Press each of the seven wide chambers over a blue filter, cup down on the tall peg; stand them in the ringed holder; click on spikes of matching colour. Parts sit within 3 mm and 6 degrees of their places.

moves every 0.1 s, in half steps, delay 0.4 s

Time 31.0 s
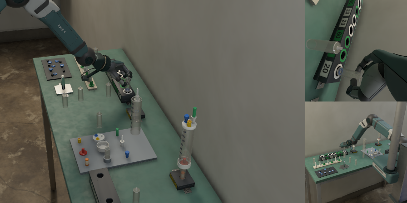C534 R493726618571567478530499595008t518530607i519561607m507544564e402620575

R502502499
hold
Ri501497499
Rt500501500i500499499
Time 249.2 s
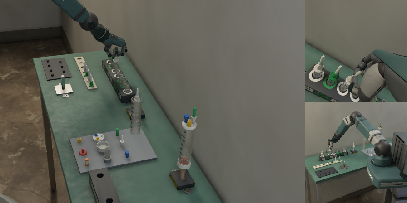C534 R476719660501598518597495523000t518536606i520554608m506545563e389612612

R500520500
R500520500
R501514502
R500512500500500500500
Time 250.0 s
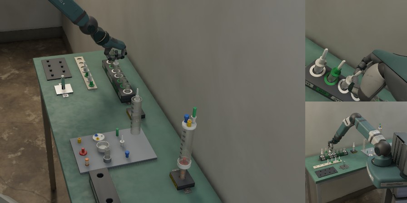C534 R476723660502599515596494527000t518536606i520554608m506545563e390615613

R501500502t500499500i500501500
R501496502t500496501i500503500
R500476500t500495501i500505500
R500454500
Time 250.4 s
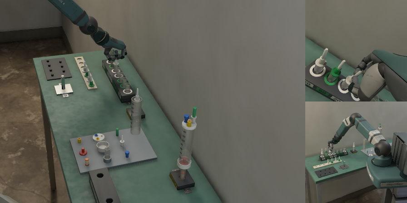C534 R476723660502599515596494527000t518536606i519554608m506545563e390614613

R490454501t500499500i499505500m500499504
R474466505500498500500m500500506
R446486513501496502500m500500506
R416500519501494504500m500500506
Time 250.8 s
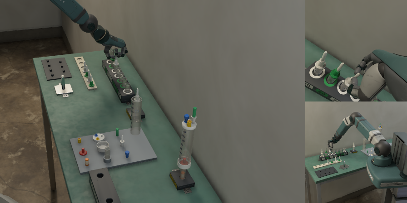C534 R476721660502599515596494527004t518533606i519557608m506545563e389613613

R396516523500492506500m500499505
R394526523500492508500m500500502
R401546523500494508500m500500502
R413558522502494506500
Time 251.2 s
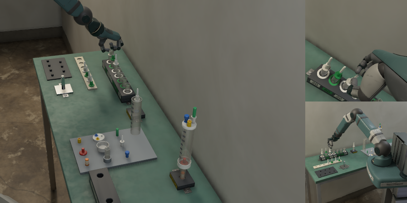C534 R468713662501599516596494529007t518532606i518562608m506545569e385605612

R438566515501496504500
R467558509499498504500
R489538505
hold
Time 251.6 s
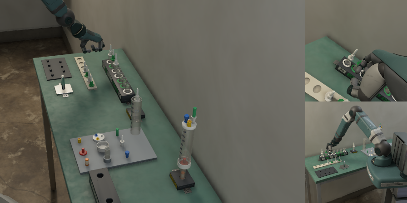C534 R447720666496599516594498534007t518532606i518562608m506544573e379599616

hold
hold
R500514500
R498526501
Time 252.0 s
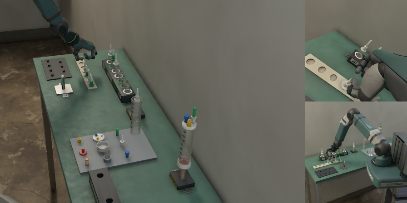C534 R441729667494599516594500535007t518532606i518562608m506544574e379603620

R498536501
R501538502
R502534499
R502524499
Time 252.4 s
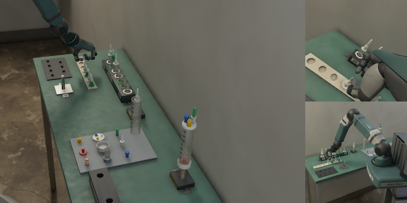C534 R440731667493598516594501535007t518532606i518562608m506544574e380604620

hold
hold
R500502500
Rt500505500i500495500
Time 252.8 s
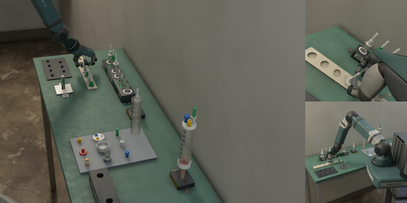C534 R440737668493598516594501535007t518532606i518562608m506544574e382609622

hold
Ri500495500
Ri501495500
Rt500501500i501495500
Rt500497500i500499500
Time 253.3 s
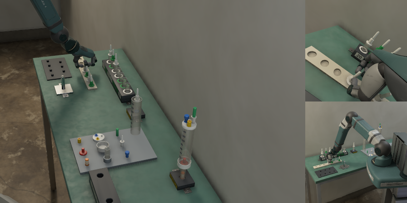C534 R440738667493598516594500535005t518533606i518562608m506544574e382610622

Rt500500499i500499499
Rt500503497i500497497m500500497
Ri501496497
Rm500500497
